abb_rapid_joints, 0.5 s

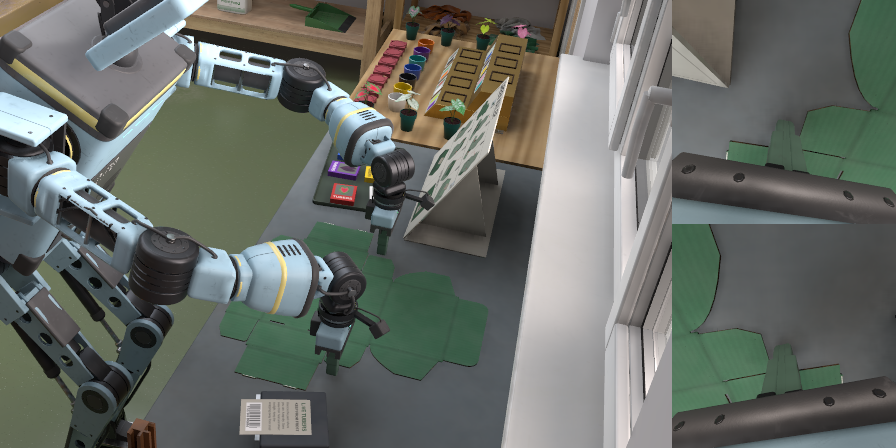R joints 111 25 -97 63 87 -76 39, 633 -199 12, 1 0 -100, 0 -100 0, 0. L joints 111 25 -97 62 87 -77 37, 636 207 12, 0 0 -100, -1 -100 0, 0. Torso joints 357. Base. Camera 862 -1343 1108, -18 81 -55, 96 26 8
T_ROB_R: MoveAbsJ [111.3,24.8,-97.4,63.2,87.1,-76.0,39.4], vmax, fine, tool0;
T_ROB_R: g_MoveTo 0.0;
T_ROB_L: MoveAbsJ [111.0,24.9,-96.6,61.6,87.3,-76.6,37.0], vmax, fine, tool0;
T_ROB_L: g_MoveTo 0.0;
Set_torso [357.2];
Set_base [0.0,0.0,0.0];

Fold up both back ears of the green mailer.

T_ROB_R: MoveAbsJ [111.3,23.7,-97.1,63.5,86.9,-76.2,40.8], vmax, fine, tool0;
T_ROB_L: MoveAbsJ [111.0,23.5,-96.4,61.7,87.0,-77.0,38.6], vmax, fine, tool0;
Set_base [-0.1,-0.2,0.0];
